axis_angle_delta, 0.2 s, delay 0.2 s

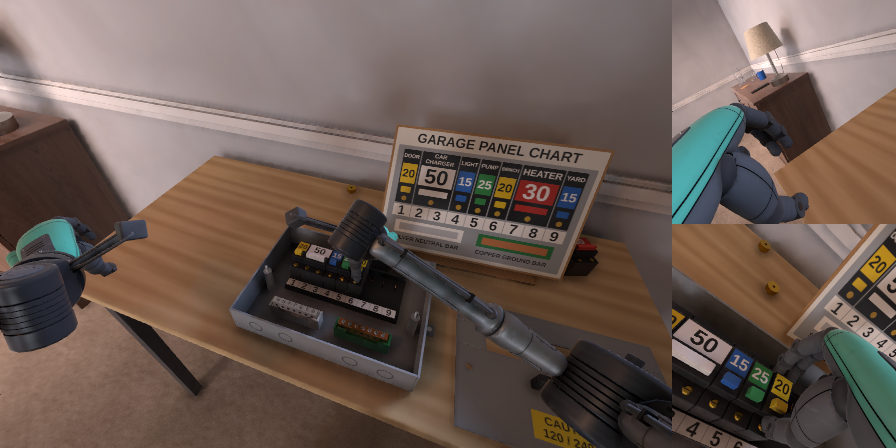R 499 -81 77, 0 0 -100, 91 -42 0, 38, tips 14 17 124, 25 70 125, 6 70 126, -10 43 56, -22 42 51. L 466 359 176, 51 17 -84, -57 -66 -48, 48, tips 15 -15 124, 24 -78 125, 6 -78 125, -10 -40 66, -21 -39 60. Base. Camera 130 -5 533, 73 -5 -68, -6 -100 1

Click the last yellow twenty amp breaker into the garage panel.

right position: 0.0 0.0 -2.4; rotation: 0.43 -0.86 0.29 0.2; gripper: 2.4; thumb: 0.3 2.9 -0.7; index: -0.3 -1.4 -0.4; middle: 0.0 -1.5 -0.5; ring: 0.0 -0.1 -0.1; little: 0.1 0.0 0.0
left position: 0.0 0.0 0.0; gripper: 4.8; thumb: 0.0 0.0 0.0; index: 0.0 0.1 0.0; middle: 0.0 0.0 0.0; ring: 0.0 0.0 0.0; little: 0.0 0.0 -0.1
base: 0.0 0.0 0.0
